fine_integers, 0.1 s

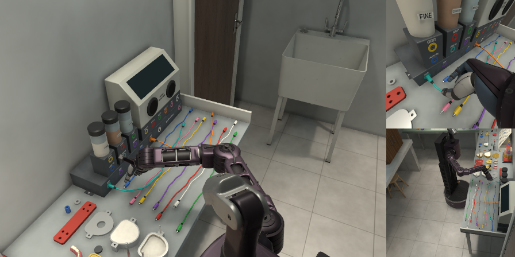R 642 -175 108, 27 45 -85, 64 -74 -19, 10, tips 13 23 105, 13 55 106, 6 36 62, -8 34 55, -18 32 50. Base. Camera -97 304 1012, 51 -60 -62, -76 -65 0
64181,-17454,10818,-25753,-8870,-5868,956,1268,2334,10459,1298,5481,10552,569,3618,6250,-843,3419,5524,-1791,3242,5020,0,0,0

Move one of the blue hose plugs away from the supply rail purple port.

64142,-18282,11101,-25349,-10871,-5307,989,1263,2329,10460,1305,5473,10551,567,3623,6265,-846,3420,5542,-1764,3245,5022,15,8,5
